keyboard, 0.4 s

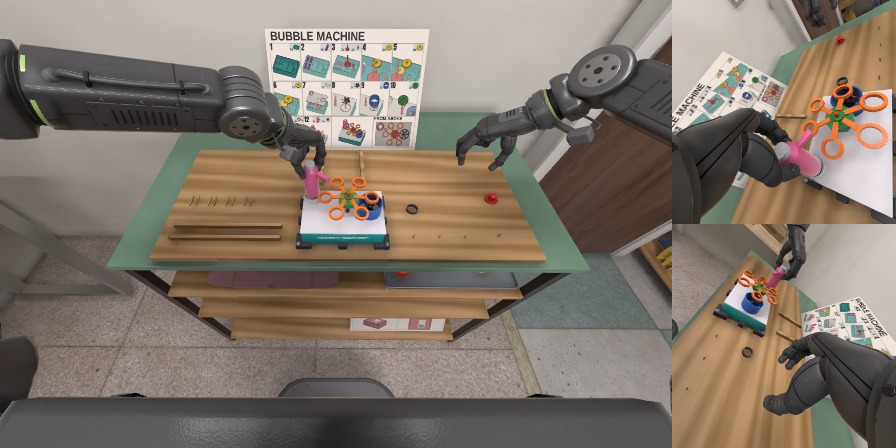R 288 362 411, -1 100 0, -93 -1 37, 46, tips 13 10 104, 20 69 105, 5 69 106, -8 34 56, -18 34 49. L -53 369 398, 1 100 0, -66 0 -75, 23, tips 12 -20 104, 19 -56 106, 7 -55 105, -9 -36 47, -18 -35 43. Base. Head 0 54. Camera 522, 0 82 58, 100 0 0

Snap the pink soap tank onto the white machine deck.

L> f4 w2 q2 x15
